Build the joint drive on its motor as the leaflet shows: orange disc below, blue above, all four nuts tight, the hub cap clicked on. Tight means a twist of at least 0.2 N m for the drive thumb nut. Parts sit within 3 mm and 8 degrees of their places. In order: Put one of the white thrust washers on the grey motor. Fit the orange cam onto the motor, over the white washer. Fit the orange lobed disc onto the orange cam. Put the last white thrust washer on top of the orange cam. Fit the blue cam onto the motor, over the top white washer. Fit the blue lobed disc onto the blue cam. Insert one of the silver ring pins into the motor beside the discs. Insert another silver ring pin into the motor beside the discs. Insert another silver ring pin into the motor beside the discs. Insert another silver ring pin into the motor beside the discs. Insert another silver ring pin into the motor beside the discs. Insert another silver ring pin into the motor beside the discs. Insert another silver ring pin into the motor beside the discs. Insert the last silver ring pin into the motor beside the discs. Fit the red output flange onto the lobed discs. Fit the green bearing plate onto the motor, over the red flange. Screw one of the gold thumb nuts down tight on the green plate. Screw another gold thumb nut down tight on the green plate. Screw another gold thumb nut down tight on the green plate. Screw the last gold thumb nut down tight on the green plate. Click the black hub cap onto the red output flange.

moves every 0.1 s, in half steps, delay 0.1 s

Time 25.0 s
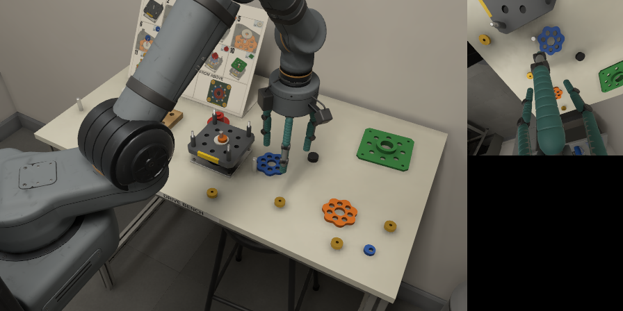C543 R539670425499600500529500596091e504554400

R601532433499536497500
R598534434501536498500
R592540440501532498500
R578544450499526497500
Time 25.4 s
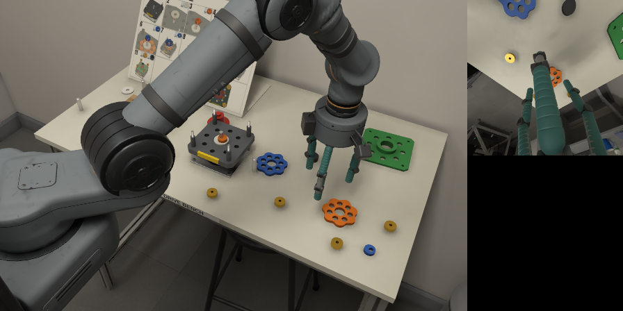C543 R557677413499600500550500586091e518564392

R549544471499516497500
R521538489
R506522499
R500508500
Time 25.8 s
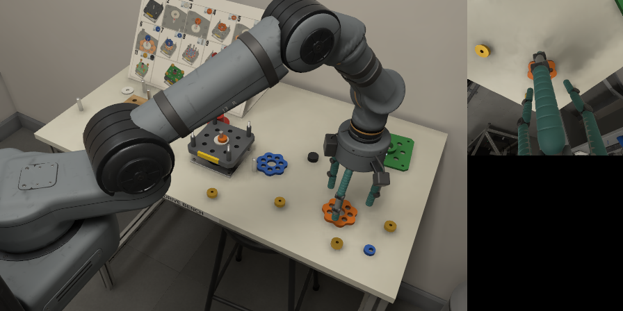C543 R563685408499600500556500583091e523572390

hold
hold
R494514501500504500500
R490530501500506500500
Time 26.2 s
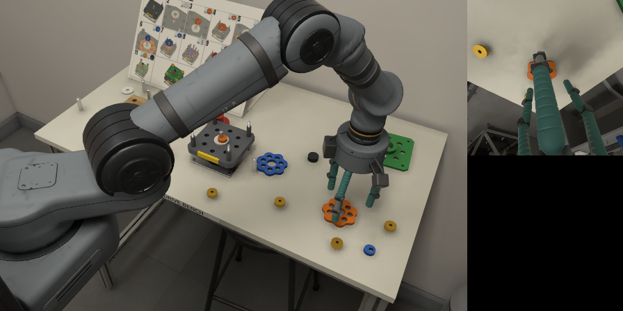C543 R562687408500600500558500582091e523572390

R493534500500504500500
R497528501500502500500
R500516500
hold
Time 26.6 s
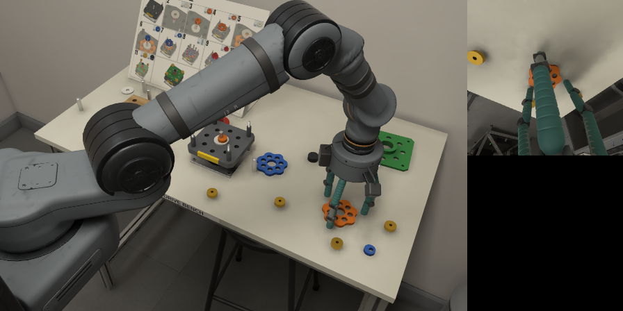C543 R562692408500600500559500581091e524576391

hold
hold
R500500500500500500478
hold
hold
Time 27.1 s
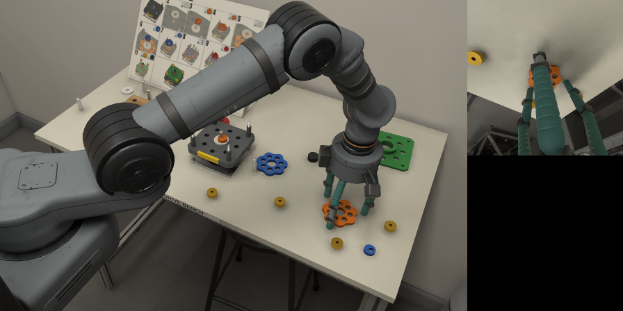C543 R562692408500600500559500581088e524576391

hold
hold
hold
hold
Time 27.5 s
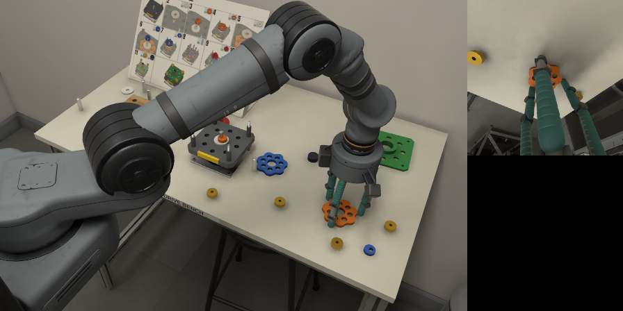C543 R562692408500600500559500581075e524576391

R501500503500500500493
R498488503500500500504
R495466504500502500500
R481444512500508500500
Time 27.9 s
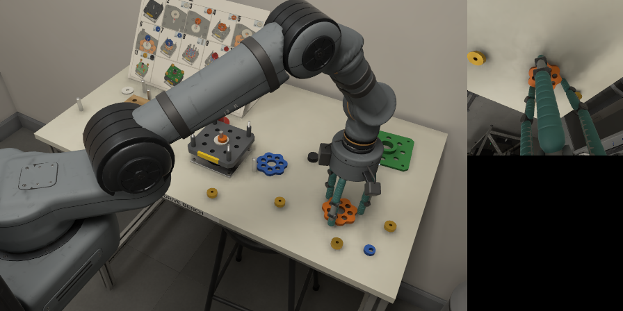C543 R561687409500600500560500580075e523573391

R457430527500518500500
R435430544499528502500
R417436557499534502500
R410448562499538502500
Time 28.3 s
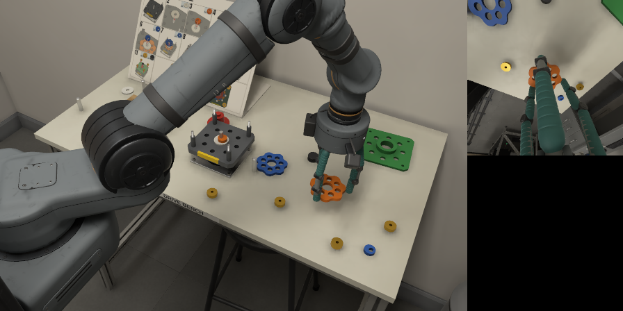C543 R547673419501600500576499565075e512559395

R404456563499540502500
R403462565501540503500
R402466566501542503500
R401468568498542503500
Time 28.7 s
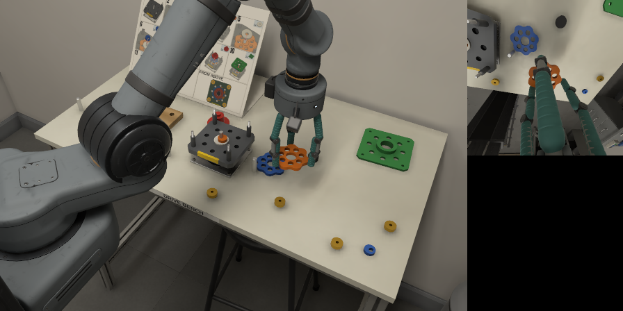C543 R529665432501600501591499542075e497549404

R401470568498542503500
R401478568499542502500
R400486565502542501500
R408504560502540501500
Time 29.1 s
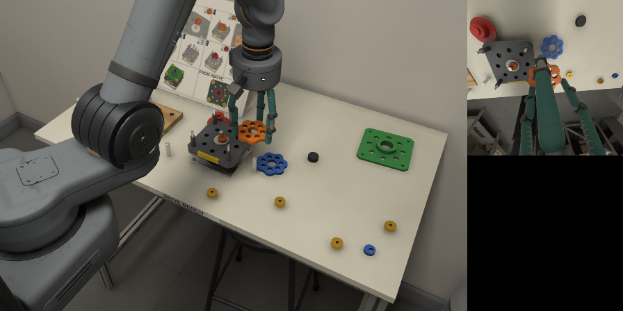C543 R505660449500600500600500507075e483545413

R421530552499534502500
R445546539499524502500
R473546521502512501500
R492530505
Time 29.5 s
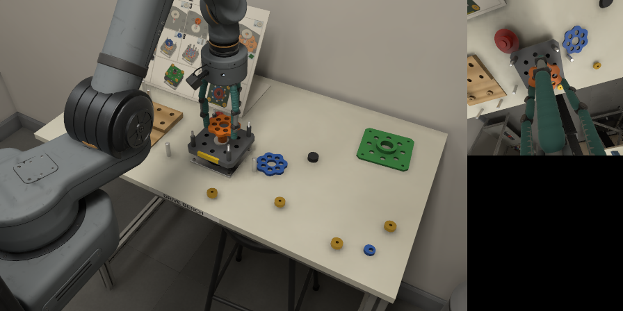C543 R495669456500600499600500492075e477548423

R500512500
hold
R500500500
hold
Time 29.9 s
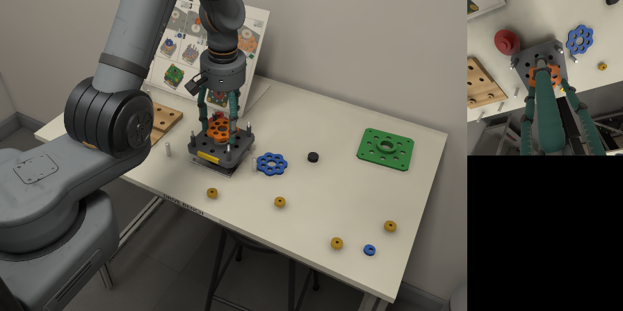C543 R495670456500600500600500492075e478549424

R498504499498500496500
R494512501493500489500
R493520503489500484500
R495522504490500482500
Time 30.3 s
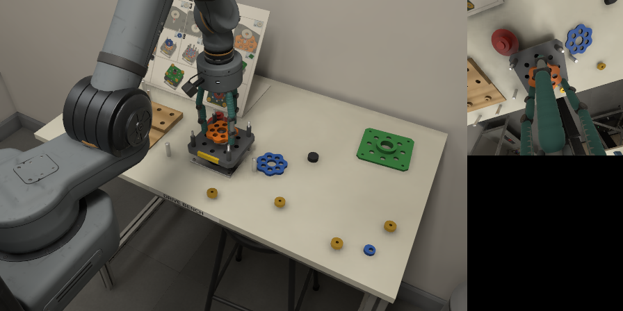C543 R494673456507600494599492493075e474551428

R498518503495500485500
R500510500498500492500
R501504498
R501504498
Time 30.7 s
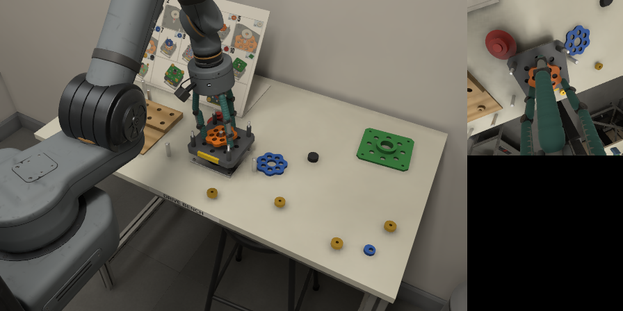C543 R494675456513599493599487493075e471552432

R503502499
R504502498
R504502498
R504500498
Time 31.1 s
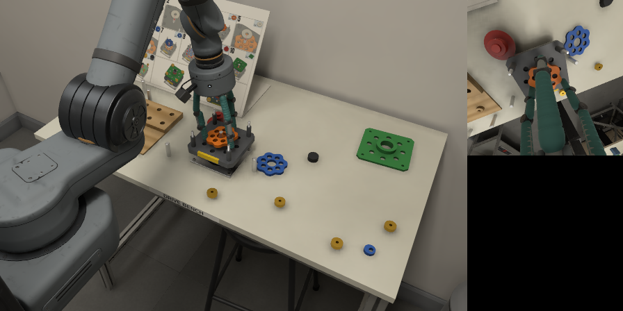C543 R495676456513599493599487493075e472553432

R502500497501500503500
R502500497504500509500
R504502498506500513500
R504502498506500513500
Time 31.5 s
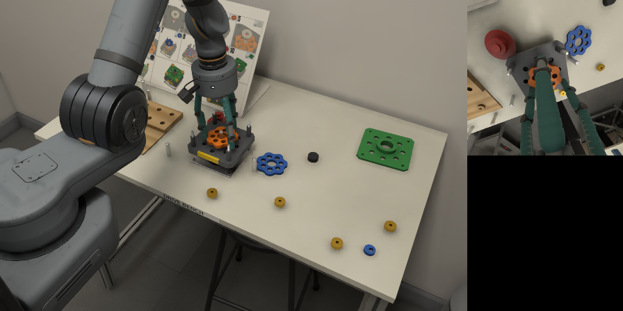C543 R495676456505600497600494493075e475552430

R503502499505500510500
R501502498503500507500
R500504500502500504500
R500508500
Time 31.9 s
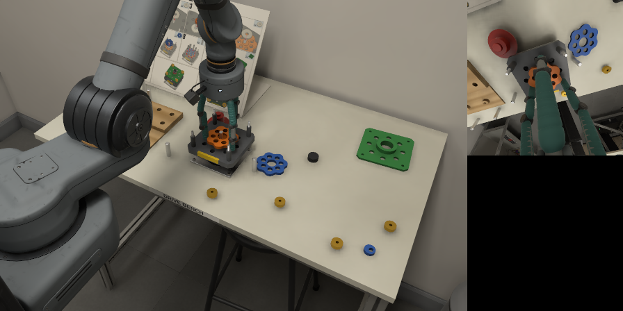C543 R495676455501600500600499493075e479553428

R500508500
hold
hold
hold
R499500502500500500510
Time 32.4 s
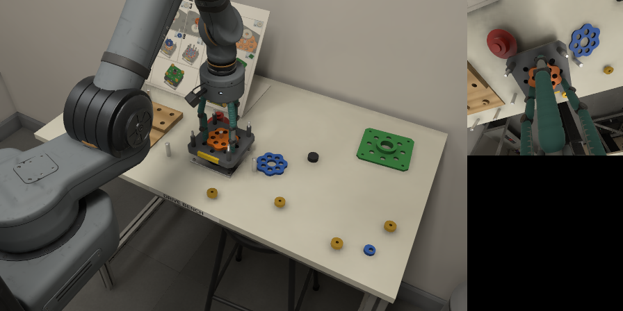C543 R495677455501600500600499493075e479553428

hold
R500500500
hold
R500496500
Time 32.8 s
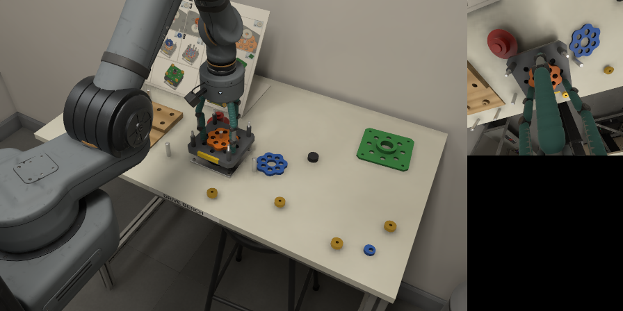C543 R495677455500600500600499493085e479553428

R499476502
R495454504
R484430514501502498500
R468418529502506497460
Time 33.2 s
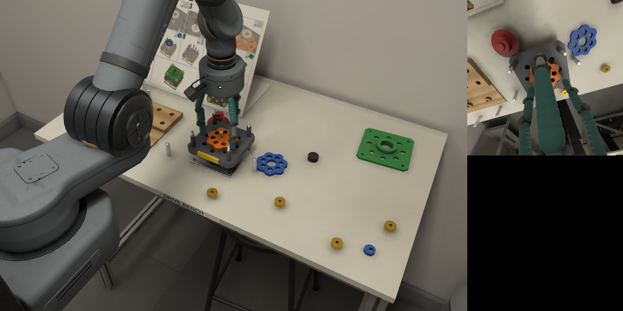C543 R494668457501600500600499492085e475548424

R446432553504510493460
R427458572506512490460
R416484582506512490460
R414504585507512488460
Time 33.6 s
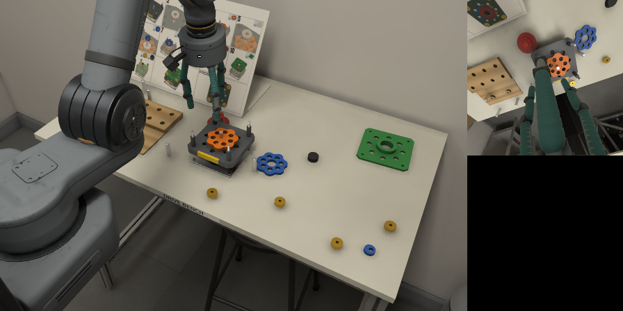C543 R482658469507600504599494485071e461544427

R415520584509512489460
R415526584511512490500
R415526584511514490500e434534553
R416526582511514490500
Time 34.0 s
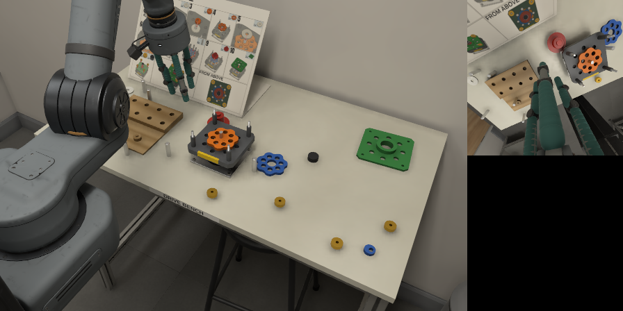C543 R464662487515598508596487475035e446550439

R417528580511512490500
R416528582514512490500
R417528585514512490500
R418528583514512490500
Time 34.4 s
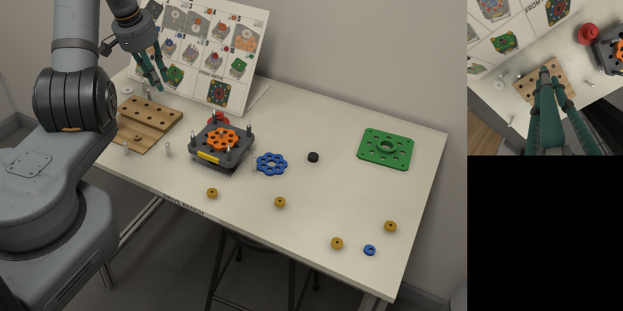C543 R444669508525596514591482463026e429561451

R422532583514512490500
R424536584514510492500
R431540580514510492500
R445542569511508493500
